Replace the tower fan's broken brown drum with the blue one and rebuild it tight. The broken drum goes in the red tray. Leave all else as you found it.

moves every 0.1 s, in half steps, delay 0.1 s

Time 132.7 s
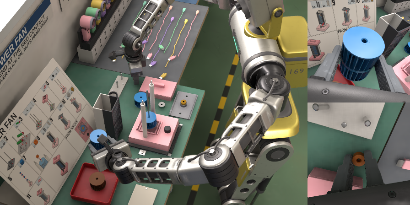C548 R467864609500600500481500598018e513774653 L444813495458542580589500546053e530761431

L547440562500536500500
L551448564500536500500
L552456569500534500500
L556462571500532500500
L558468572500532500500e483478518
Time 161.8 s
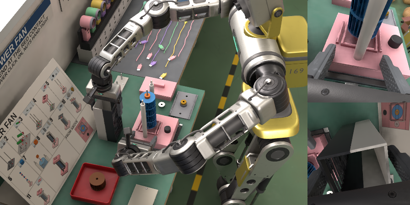C548 R445833542500600500405500530078e492767595 L478851527529542586595500468072e512782455

hold
hold
R500500500500498500500
R500494500
R500486500
R500466498
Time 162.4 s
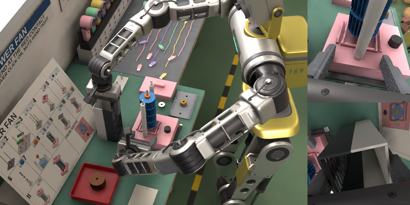C548 R445832542500600500404500530071e492766595 L478851527529542586595500468072e512782455

R500442498
R500420500
R504402501
R508392499
R512388500500502500500
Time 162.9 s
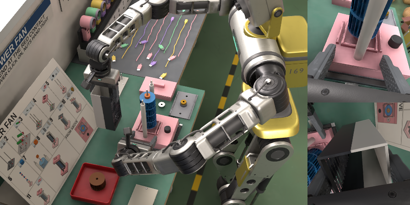C548 R445812541500600500404500530071e492757597 L478851527529542586595500468072e512782455

R516390498
R522392499
R533396499
R545400497
R561412497500502500500
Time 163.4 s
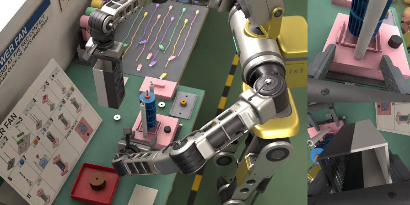C548 R452783541500600500405500530071e494742598 L478851527529542586595500468072e512782455

R578428496e516452527
R590444496
R596460494
R586478495e516466525
R565498496500502498500e515470519
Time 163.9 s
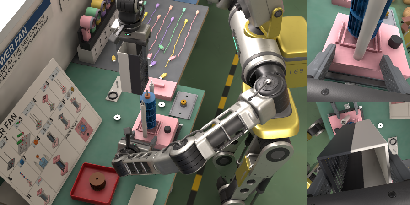C548 R475767540499600500405499531071e498731605 L478851527529542586595500468072e512783455

R539514498
R514524498
R502522500
hold
hold
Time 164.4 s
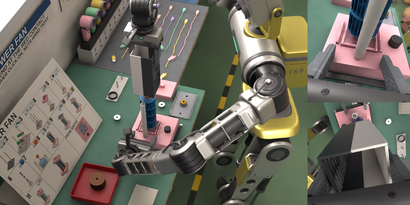C548 R482771539500600500405500532071e499728608 L478851527529542586595500468072e512782455

hold
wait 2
R500508498
R500520498
R498540500
R498554500
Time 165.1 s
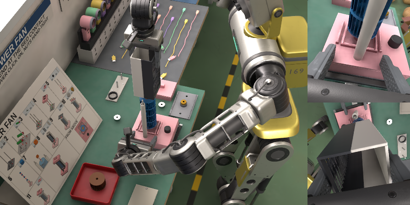C548 R482774539500600500405500532071e499729609 L478851527529542586595500468072e512782455

R500562500
R500564500
R500564500
R500564500
R500566502
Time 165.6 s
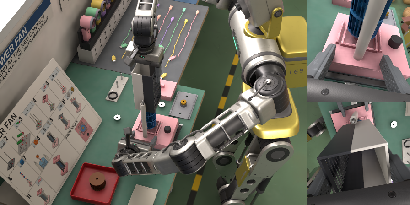C548 R482791539500600500405500532071e496737610 L478851527529542586595500468072e512782455

R500564502
R500564500
R500564500
R500564500
R500562500e495524495
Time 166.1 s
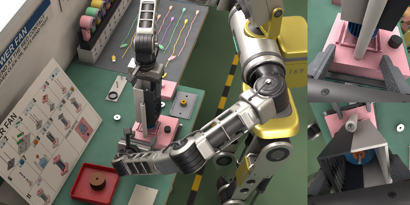C548 R482810539500600500405500532071e493746610 L478851527529542586595500468072e512782455

R500550500
R500538500
R500526500
R498516500
R498508500
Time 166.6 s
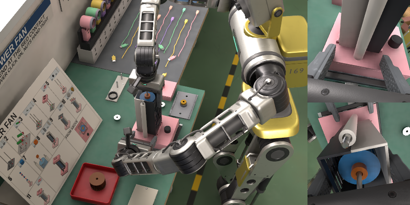C548 R482821539500600500405500532071e492752610 L478851527529542586595500468072e512782455

R498502500500500500507
hold
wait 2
R500502500500500500519
hold
hold
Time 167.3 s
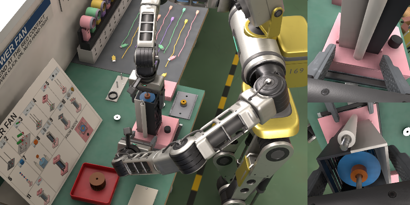C548 R482821539500600500405500532090e492752609 L478851527529542586595500468072e512782455

hold
R500492500
R498476500
R498454500
R500432500
R500424500
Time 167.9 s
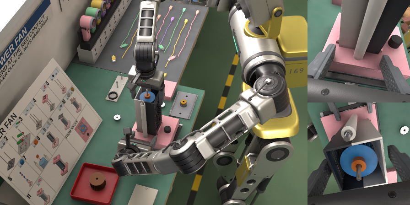C548 R482814539500600500405500532090e493750610 L478851527529542586595500468072e512782455

R500430500
R504450503500506500500
R509476509500516500500
R516498517500526500500
R525514524500532498500
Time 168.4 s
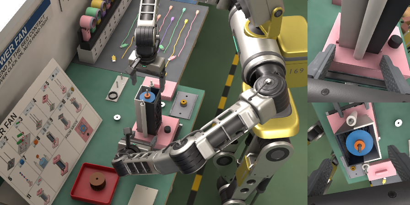C548 R483801541499600500408500540090e494742612 L478851527529542586595500468072e512782455

R528522529500536498500
R530528531500536500500
R531532533500534500500e508498529
R533536533500534500500
R533536533500536500500
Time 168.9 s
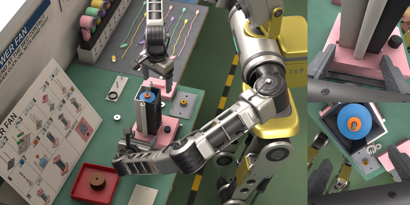C548 R492808549500600500426500567090e496742620 L478851527529542586595500468072e512782455

R533538535500536498500
R533538535500536498500
R533540533500536500500
R533542533500534500500
R532542531500534500500
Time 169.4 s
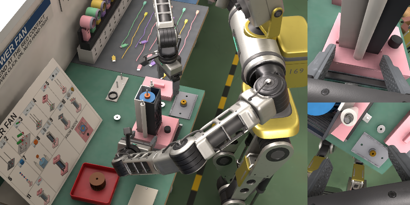C548 R501819558500600499453500588090e498745628 L478851527529542586595500468072e512782455

R528544529500536500500
R526544528500536498500
R524546526500536498500
R523548524502536500500
R521548521502536500500
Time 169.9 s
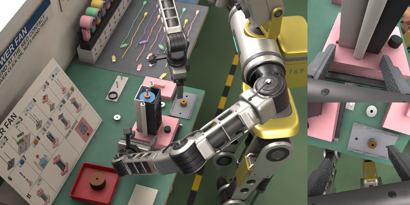C548 R509831566500600500485500599090e499751633 L478851527529542586595500468072e512782455

R519550519500534500500
R516552517500534500500e501532508
R512554514500536500500e499534504
R509554507500534500500e500538500
R505550505500530500500e500536500
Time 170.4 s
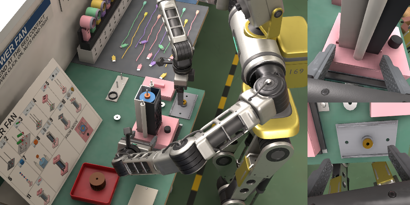C548 R513845570500600500518500598090e499761635 L478851527529542586595500468072e512783455

R502544502500522500500
R500538502
R498526500
hold
hold
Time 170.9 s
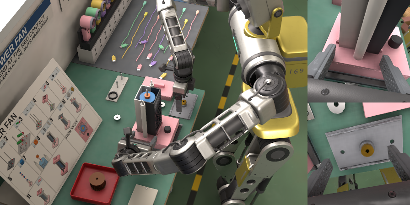C548 R514855571500600500530500595090e499769635 L478851527529542586595500468072e512782455

hold
hold
R500500500
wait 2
R503498509500500500460
R506498515500500500460
R505508519500500500460
R504522517500500500488
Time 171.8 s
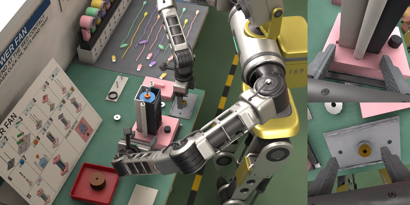C548 R514855572500600500530500595054e500769636 L478851527529542586595500468072e512782455

R503532509
R502534502
R500526500
R498518500
hold
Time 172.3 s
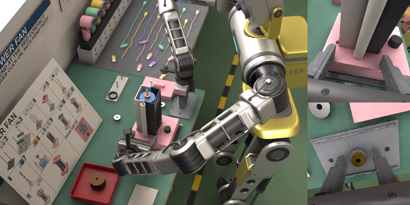C548 R515862575500600500530500595042e501773637 L478851527529542586595500468072e512782455

R500502500
R500500500
hold
hold
R500500500500500500481
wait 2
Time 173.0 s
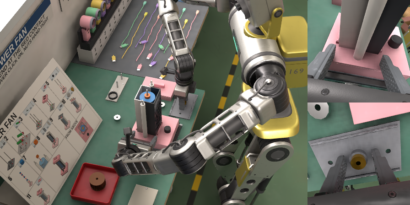C548 R515863575500600500530500595039e501774637 L478851527529542586595500468072e512782455

hold
R500500500500502500500
R498500498
R498494498e497492495
R500486500e498486502
R500470500e499478506
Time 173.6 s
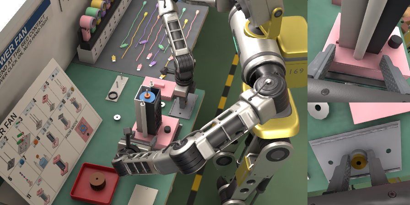C548 R515862574500600500531500595027e501773637 L478851527529542586595500468072e512782455

R500450500e501470508
R500428500e502456512
R498410500e504442515
R498400498e506436515 Le500498500
R496398497e510436514
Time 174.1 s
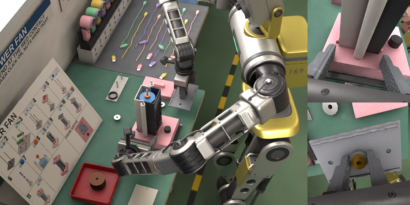C548 R515847574500600500531500595027e502763640 L478851527529542586595500468072e512782455

R493400493e511438510
R491400491e512440504
R488402486e512440502
R481404481
R474406472
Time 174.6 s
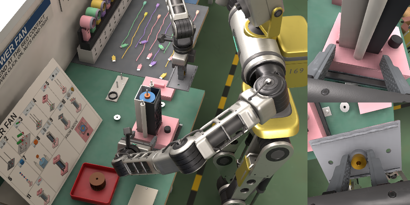C548 R513819572500600500531500595027e505746642 L478851527529542586595500468072e512782455

R467412463
R459424453
R448438443
R437456436
R432474429
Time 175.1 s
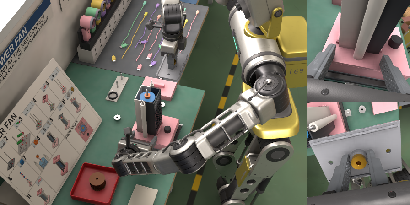C548 R503796561500600500531500595027e503735633 L478851527529542586595500468072e512782455

R430488427
R432498427
R441514436
R456532455
R473538476
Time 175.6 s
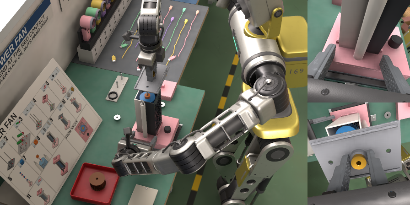C548 R485793543501600500531499595027e497736614 L478851527529542586595500468072e512782455

R489534492
R498524498
R500512500
hold
hold
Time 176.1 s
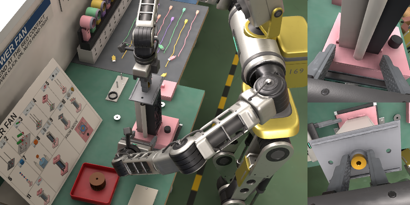C548 R482801539500600500531500595027e495740610 L478851527529542586595500468072e512782455

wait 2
R498508500
R498516500
R500522500
R500526500
R500524500
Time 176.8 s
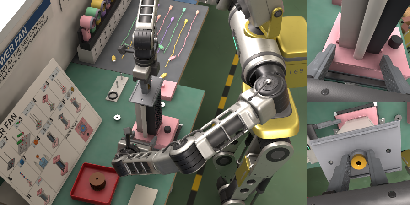C548 R482803539500600500531500595027e495741610 L478851527529542586595500468072e512782455

R500516500e500498498
R500508500e500496498
hold
hold
hold
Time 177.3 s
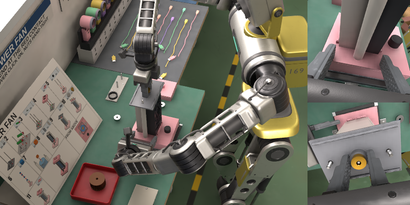C548 R482807539500600500531500595027e494742610 L478851527529542586595500468072e512782455

R500502500500500500514
hold
hold
hold
R498496500
R498488500
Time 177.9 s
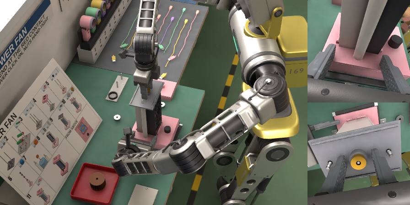C548 R482807539500600500531500595041e494742610 L478851527529542586595500468072e512782455

R500478500
R500470500
R493468503500496500500
R482470509500486500500
R464480521500476500500
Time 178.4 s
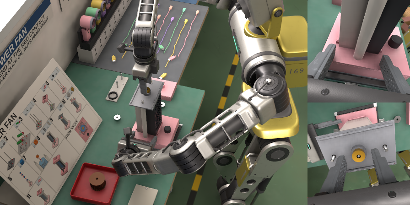C548 R481800540500600500528500596041e495739610 L478851527529542586595500468072e512782455

R445490532500468500500
R431500540500464500500
R425508543500464500500
R431520540500464500500
R442532534500464500500
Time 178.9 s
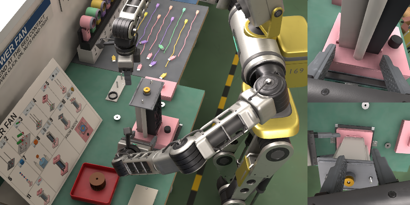C548 R465800550500600500498500600041e495742615 L478851527529542586595500468072e512782455

R453544527500462500500
R462556521500462502500
R471564516500464502500
R478570513502464500500
R482574509502464500500
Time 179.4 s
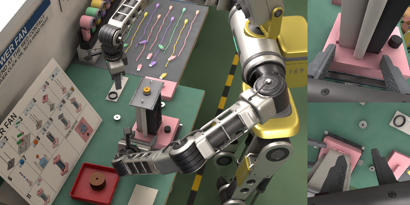C548 R454814556500600500464500593041e493751616 L478851527529542586595500468072e512782455

R485578508500464502500
R489582506500464502500
R491584505500464500500
R493586503500464500500
R496588501500464500500
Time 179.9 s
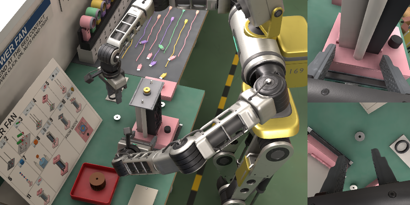C548 R451836558500600500435500576041e492763614 L478851527529542586595500468072e512782455

R498580500500468500500
R500566500500474500500
R500552500498482502500
R500540500
R500526500
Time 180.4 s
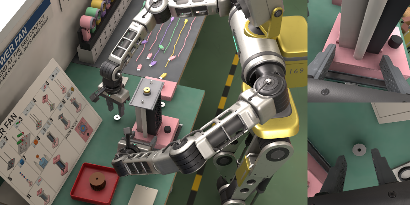C548 R450854558500600499418500558041e493774611 L478851527529542586595500468072e512782455

hold
R500502500
hold
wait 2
R498518502502500498492
R498534502
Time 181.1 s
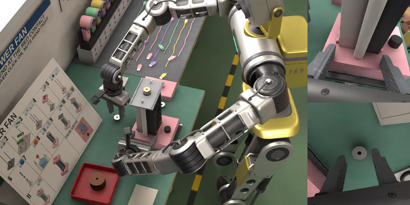C548 R450857558500600499419500558041e493775610 L478851527529542586595500468072e512782455

R500536500500500500500
R500526500
R500516500
hold
hold
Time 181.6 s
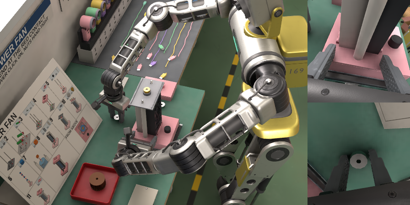C548 R450864558500600500419500558033e494780608 L478851527529542586595500468072e512782455

hold
hold
R498500500500500500467
hold
R500500500
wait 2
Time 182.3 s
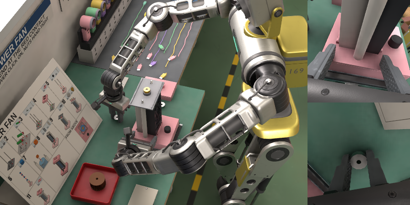C548 R450864558500600500418500558024e494780608 L478851527529542586595500468072e512782455

hold
R500496500
R500486500
R500470500500494500500
R498456500500486500500
R500440498500476500500
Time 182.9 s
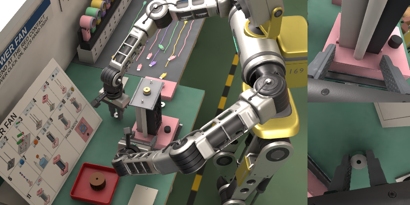C548 R450859558500600500417500555024e494778609 L478851527529542586595500468072e512782455

R500424498500468498500
R502414498500464498500e495446517
R505412495500462500500
R505414495500462500500
R507416491500462500500
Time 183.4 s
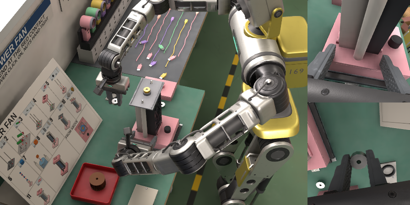C548 R451838558499600500404500526024e492766614 L478851527529542586595500468072e512782455

R510420489500464498500
R512422486500464498500
R517424482500462500500
R519426479500462500500
R522430475500462500500
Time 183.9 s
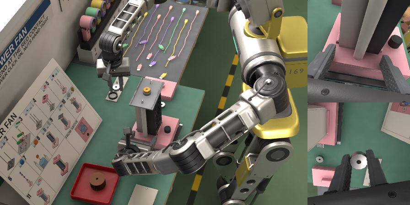C548 R454816554500600500400500491024e493755615 L478851527529542586595500468072e512782455

R527434470502462500500
R534440463500462500500
R541446456500464500500
R546452450500464500500
R551458445500462498500
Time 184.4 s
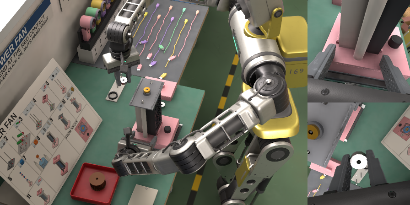C548 R464799544499600500410499457024e493746611 L478851527529542586595500468072e512782455

R551464443500462498500
R549470445500462500500
R541482454500466500500
R532498464500470500500
R519512479500478500500
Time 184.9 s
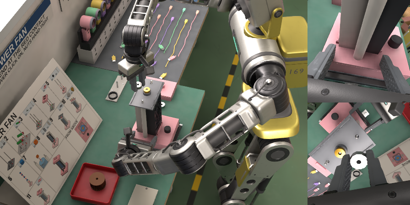C548 R476791530500600500430500429024e494742600 L478851527529542586595500468072e512782455

R509522491
R500520500500474500500
R498510502500434500500e498506502
R498502500500404500500e498506500
R500502500500396500500
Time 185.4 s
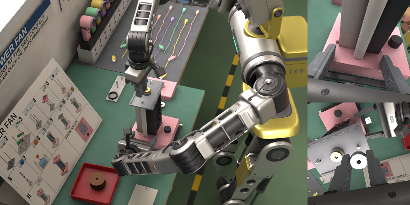C548 R478795528499600500463500407024e493744598 L478851527529542586595500468072e512782455

R500502500500394500500
R498500500500394500500
R498500500502394500500
R500500500502394500500
R500500500500394500500
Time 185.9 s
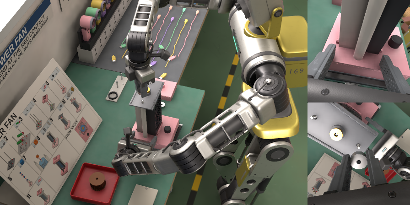C548 R478795528500600500558500418024e493747598 L478851527529542586595500468072e512782455

R500500500500392500500
R498500500500416500500
R500500500500460500500
R500500500
hold
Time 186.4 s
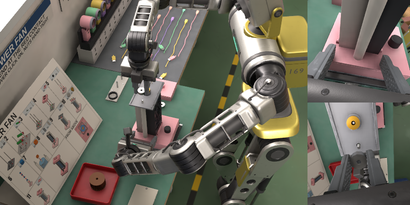C548 R478795528500600500596500473024e492749598 L478851527529542586595500468072e512782455

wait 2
R500510500 L500510500
R500522500 L500514500
R500540500500498500500
R498552500 L503514496
R498544500
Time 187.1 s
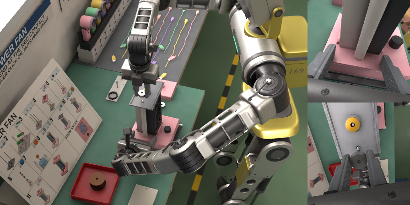C548 R478799528500600500596500473024e492751599 L478851528529541586595500468072e512783455

R498526500
R500512500
hold
hold
R498504500500518500500
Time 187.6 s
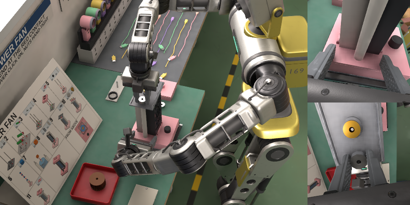C548 R478806528500600500596500474024e492755599 L478851528529541587595500468072e512783455

R498504500500540500500
R498504500500570500500e500492498
R498504500500598500500
R498504500500610500500
R498504500500612500500
